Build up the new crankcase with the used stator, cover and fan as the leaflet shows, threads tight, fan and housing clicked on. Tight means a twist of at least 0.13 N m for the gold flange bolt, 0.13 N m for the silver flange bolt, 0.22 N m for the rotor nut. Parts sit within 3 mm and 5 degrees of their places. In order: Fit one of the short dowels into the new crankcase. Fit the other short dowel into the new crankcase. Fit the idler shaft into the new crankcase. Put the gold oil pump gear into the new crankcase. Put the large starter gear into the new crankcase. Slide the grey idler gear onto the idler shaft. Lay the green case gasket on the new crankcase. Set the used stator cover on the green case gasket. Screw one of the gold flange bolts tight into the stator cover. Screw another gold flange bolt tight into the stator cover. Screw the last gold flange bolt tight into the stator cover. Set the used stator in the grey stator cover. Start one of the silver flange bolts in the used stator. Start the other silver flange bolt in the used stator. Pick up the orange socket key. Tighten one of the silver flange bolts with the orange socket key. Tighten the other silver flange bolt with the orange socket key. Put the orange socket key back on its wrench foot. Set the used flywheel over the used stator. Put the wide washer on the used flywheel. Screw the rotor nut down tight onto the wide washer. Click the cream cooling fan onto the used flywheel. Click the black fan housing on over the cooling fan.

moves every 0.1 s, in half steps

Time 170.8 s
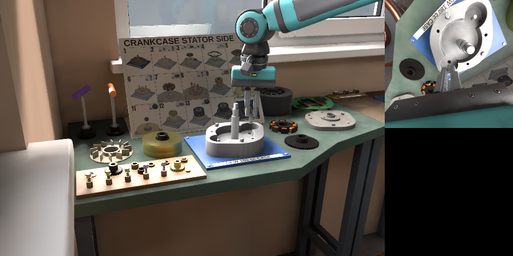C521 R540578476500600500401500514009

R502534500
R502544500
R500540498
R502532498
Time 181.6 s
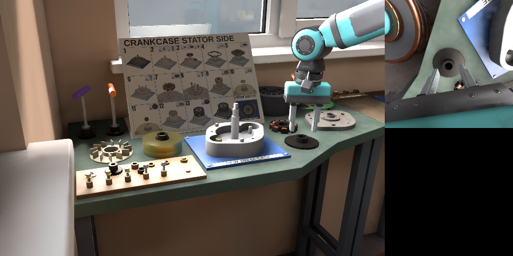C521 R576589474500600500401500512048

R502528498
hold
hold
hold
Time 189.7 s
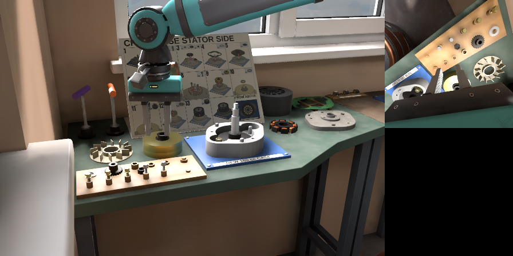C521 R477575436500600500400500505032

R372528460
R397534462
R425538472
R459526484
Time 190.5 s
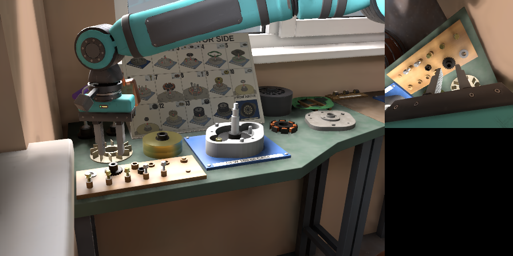C521 R455583429500600500400500506032

hold
hold
R502498502
hold
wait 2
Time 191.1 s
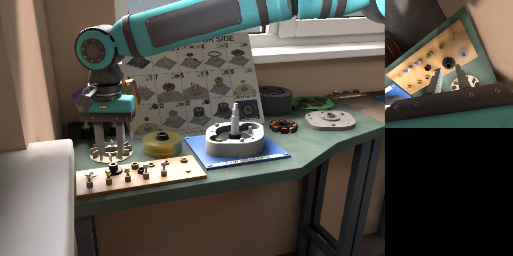C521 R455583429500600500400500506032

R502516502
R502534502
R502544502
R502536500
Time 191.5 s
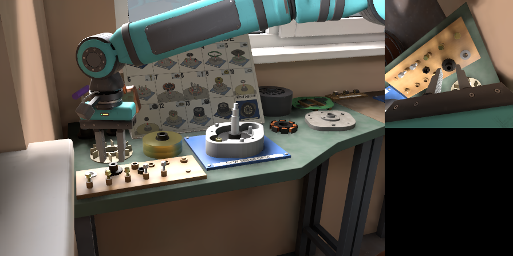C521 R455588429500600500400500506032

R504520499
hold
hold
R500496500
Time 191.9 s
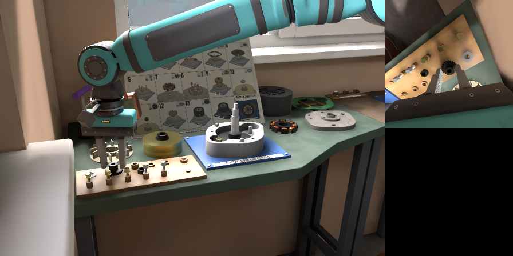C521 R455591429500600500400500506032

R500496500500500500468
hold
hold
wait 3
R502482500
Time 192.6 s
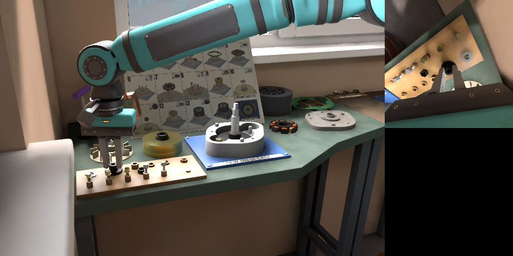C521 R455591429500600500400500506019

R506468501
R524454508
R547452517500502500500
R586460531500504500500
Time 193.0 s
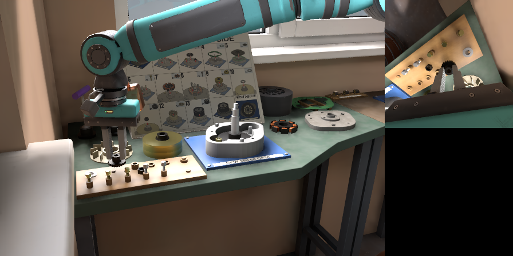C521 R459585430500600500400500506019

R616472542500504500500
R641484546500504500500
R648488541500506500500
R652490528502506500500
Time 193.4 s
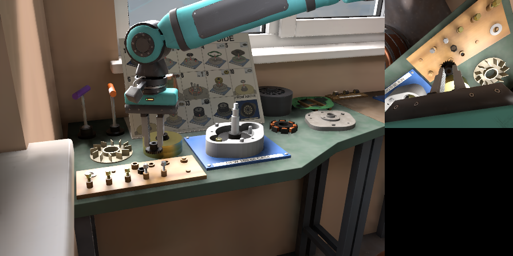C521 R481582438499600499400499509019

R655486518502506498500
R655484506502504498500
R654482500500506498500
R654482498
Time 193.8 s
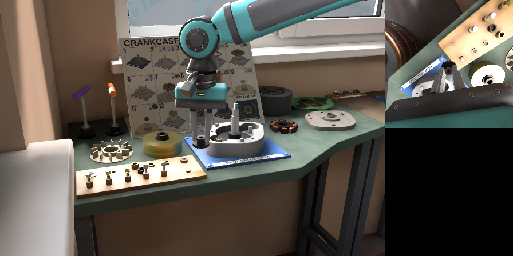C521 R509580440500600500401500512019

R650482502500506500500
R635482521
R614484545500504498500
R583488576500504498500
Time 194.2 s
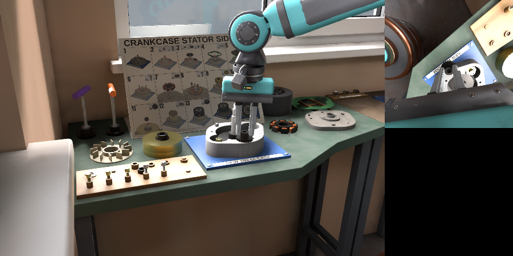C521 R533577443499600499401499515019

R555490603502506498500
R528494627
R510500640502506500500
R502510625
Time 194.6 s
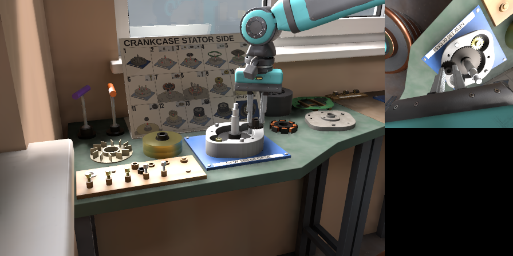C521 R540576463500600499402500518019

R499518595502504500500
R499516555
hold
hold
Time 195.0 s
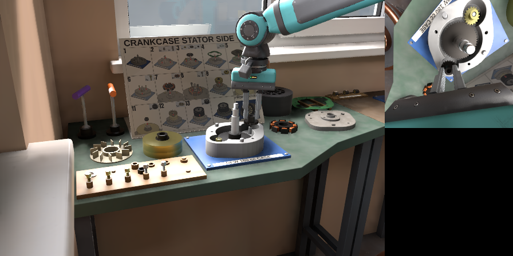C521 R540579476500600500402500520019

hold
hold
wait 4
R500508498
R500520498
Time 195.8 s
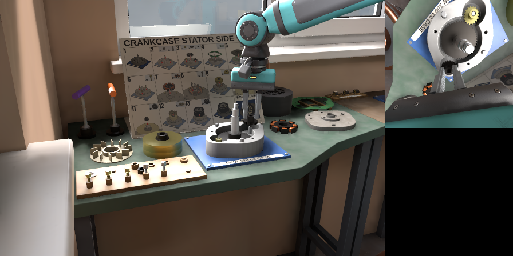C521 R540580476500600500402500520019

R500530498
R502532498
R502528498
R502524498
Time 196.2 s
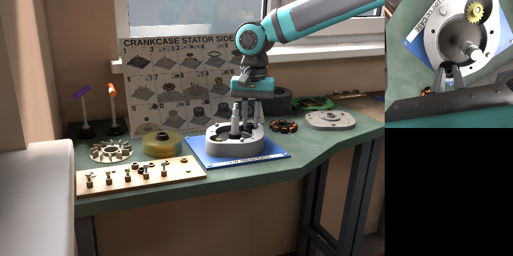C521 R540585476500600500402500520019

R502514498
hold
hold
R502500498500500500510
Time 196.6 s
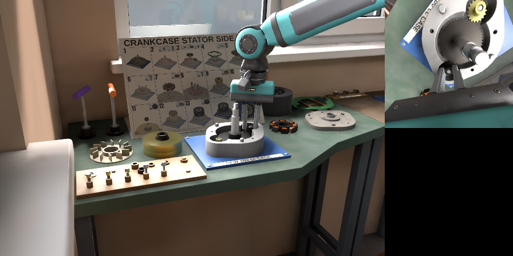C521 R540587476500600500402500520019

R502500500500500500505
R502498498
R502486498
R502470500500502500500
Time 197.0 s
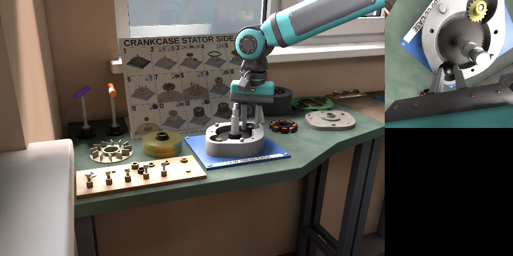C521 R540587476500600500402500520024

R514460510500506500500
R530460526500514500518
R559468551500526500500
R583478574500534500500
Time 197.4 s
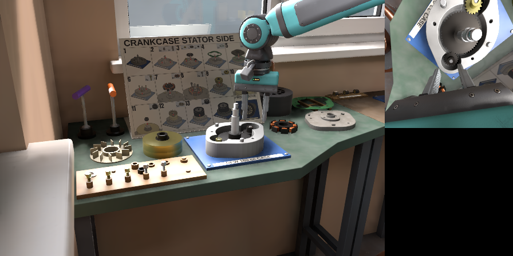C521 R545581480500600500404500527042

R599488589500540500500
R607496596500542500500
R611500598502544500500
R611502598502544500500
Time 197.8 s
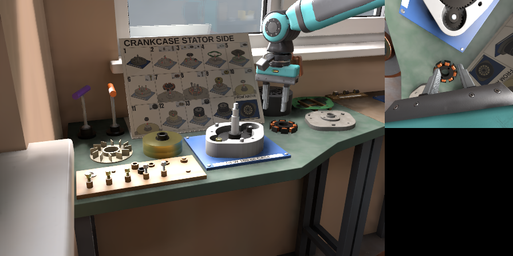C521 R563580497499600499414500551042

R611502598502544498500
R609502598502544498500
R609502598502542498500
R611500598502542498500
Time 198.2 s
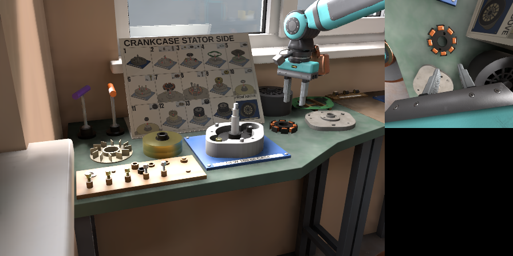C521 R582580514499600499431500572042

R611502598502544498500
R611504598502544498500
R609506598502544500500
R604508595502540500500
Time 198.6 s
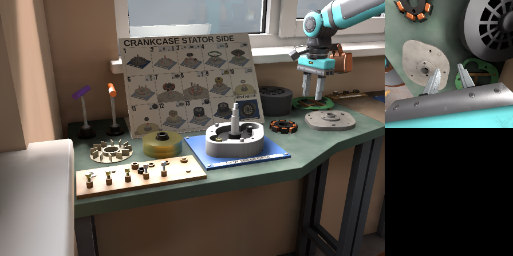C521 R601581532499600499453500588042

R587518577502534498500
R564522557502528498500
R535518531
R516508514
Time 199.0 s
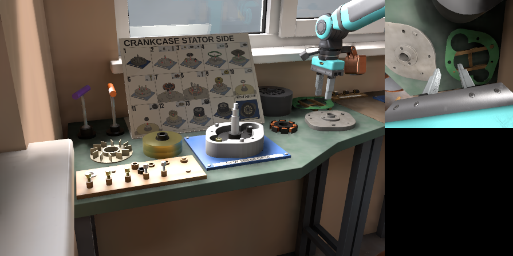C521 R614585544500600500470500595042

hold
R502498498500500500500
hold
R502502498
R502520498
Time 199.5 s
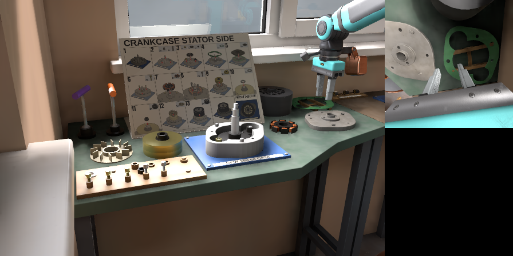C521 R614585544500600500470500595042

R503540495
R501548496
R502544498
R502528498
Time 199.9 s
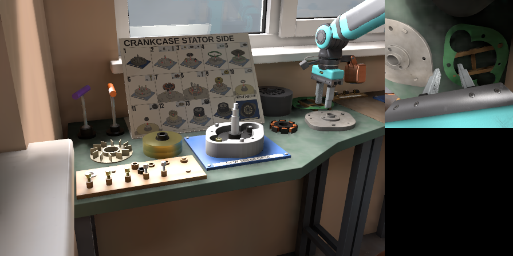C521 R614593544500600500470500595042

hold
hold
hold
R502496498500500500480
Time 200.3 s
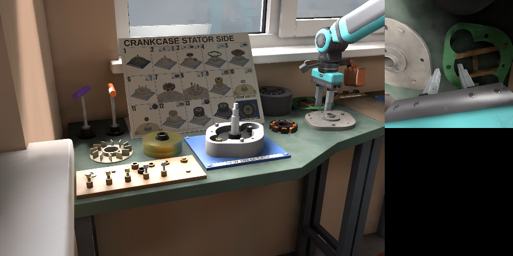C521 R614595544500600500470500595042

hold
hold
R500498500500500500496
hold
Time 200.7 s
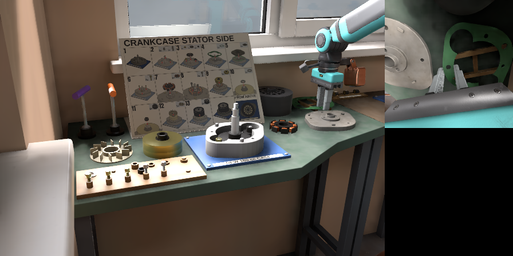C521 R614595544500600500470500595024

R500498498500500500496
R502498498
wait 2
R502484498
R501468496
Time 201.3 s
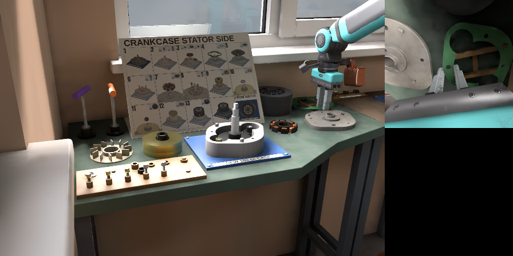C521 R614595544500600499470501595024

R499446484
R497430468
R491412445
R488398423
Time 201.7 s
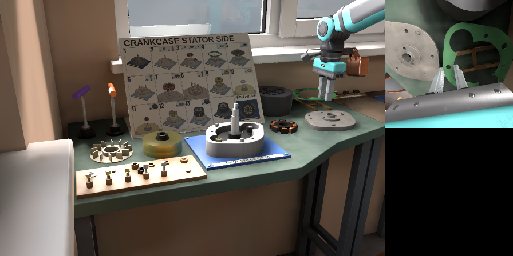C521 R614584539500600500470500595024

R483394406
R476400399
R461412395
R444426391
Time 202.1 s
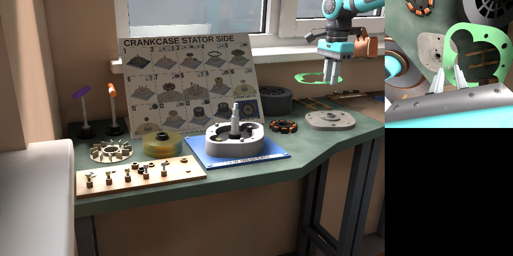C521 R609566522500600500470500595024

R426444390
R412462391
R400478396
R393488400
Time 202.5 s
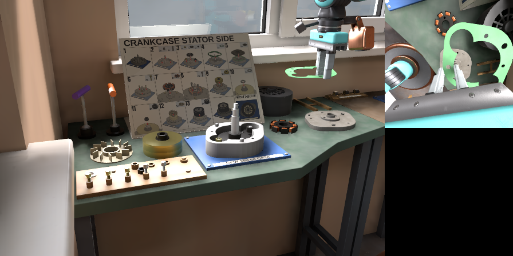C521 R594558503501600500470500595024

R389494402
R389498402
R387500403
R387500403
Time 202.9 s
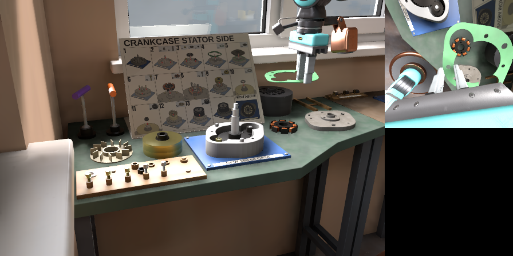C521 R575557486501600500470500595024

R387500403
R387500403
R387502403
R390508404
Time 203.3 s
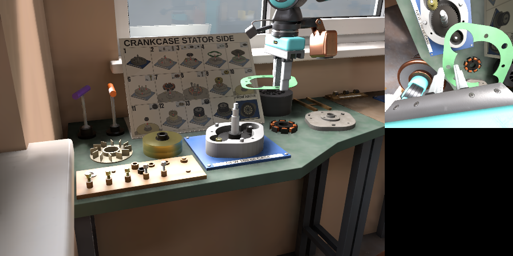C521 R555557469501600500470500595024

R394526409
R404544416
R423570433
R444586452
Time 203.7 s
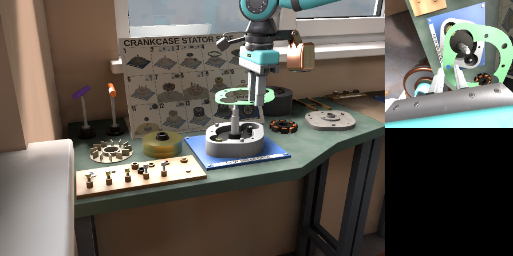C521 R537564454500600500470500595024

R467592471
R483582484
R495554493
R500524498
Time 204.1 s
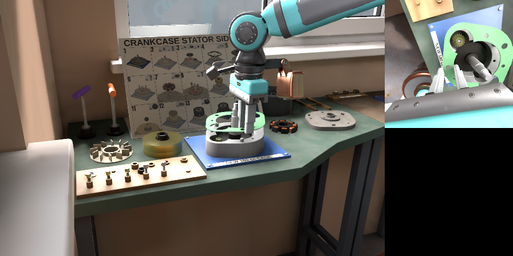C521 R533579450500600499470501595024

hold
hold
hold
R500512500
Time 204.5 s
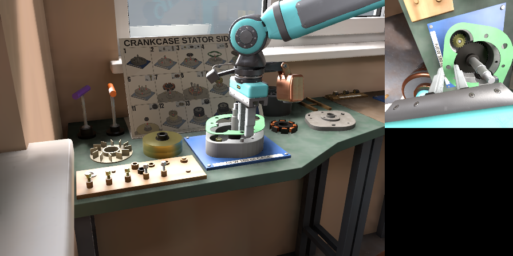C521 R533580450500600499470501595024

R500526500
R502530500
R502524500
hold
